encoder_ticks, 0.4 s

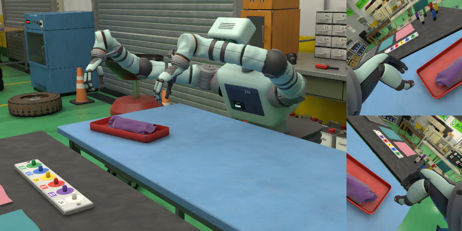R joints 107 62 -42 63 114 -101 48, 717 -256 153, -4 21 -98, 98 21 0, 30, tips 13 18 104, 18 61 105, 3 61 105. L joints 134 56 -80 89 111 -95 109, 649 68 152, 4 -20 -98, -98 -21 0, 31, tips 12 -18 104, 18 -61 105, 3 -61 105. Torso joints 79. Base. Camera 1598 1301 495, -61 -75 -25, -77 63 -3
3268,2757,1571,2765,3349,898,2596,30,13,18,104,18,61,105,3,61,105,3568,2685,1135,3060,3315,963,3290,31,12,-18,104,18,-61,105,3,-61,105,79,0,0,2048

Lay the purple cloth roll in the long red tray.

done
